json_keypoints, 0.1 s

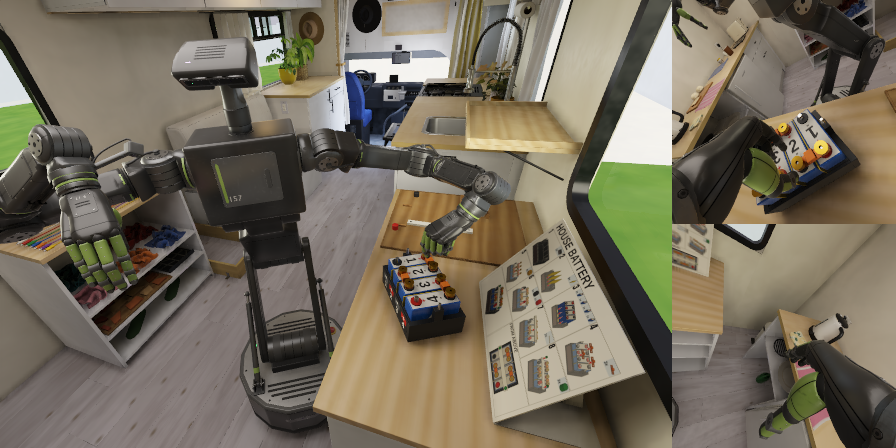R 382 -211 381, 0 -1 -100, 92 39 0, 96, tips 15 -12 123, 21 106 124, 4 106 125, -13 107 122, -28 104 102. L 280 472 170, 0 0 -100, 6 100 0, 20, tips 15 -22 124, 15 -72 125, 6 -43 74, -10 -40 66, -21 -39 59. Base. Camera 876 111 726, -82 12 -56, 19 98 -7
{"right": {"points": [382.3, -210.4, 501.0, 329.1, -233.9, 381.1, 435.8, -188.6, 380.9], "thumb": [15.0, -12.1, 123.1], "index": [21.1, 105.7, 124.2], "middle": [4.0, 106.3, 125.3], "ring": [-12.5, 106.7, 121.6], "little": [-28.1, 104.4, 102.2]}, "left": {"points": [280.9, 471.8, 289.9, 281.6, 491.9, 169.9, 279.2, 451.7, 170.0], "thumb": [15.4, -22.1, 124.3], "index": [15.1, -71.5, 125.3], "middle": [6.5, -43.2, 73.6], "ring": [-10.3, -40.3, 65.9], "little": [-21.3, -39.0, 59.4]}, "base": [0.0, 0.0, 0.000]}

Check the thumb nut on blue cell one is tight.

{"right": {"points": [384.1, -213.8, 500.1, 330.8, -237.2, 380.2, 437.6, -191.8, 380.0], "thumb": [14.9, -12.0, 123.1]}, "left": {"points": [282.7, 469.2, 290.9, 283.3, 489.4, 170.9, 280.9, 449.0, 170.9], "thumb": [16.0, -21.6, 124.0], "index": [15.0, -71.9, 125.3], "middle": [6.5, -43.3, 73.8], "ring": [-10.4, -40.3, 65.8], "little": [-21.0, -38.9, 59.5]}, "base": [-19.7, 12.6, 0.000]}
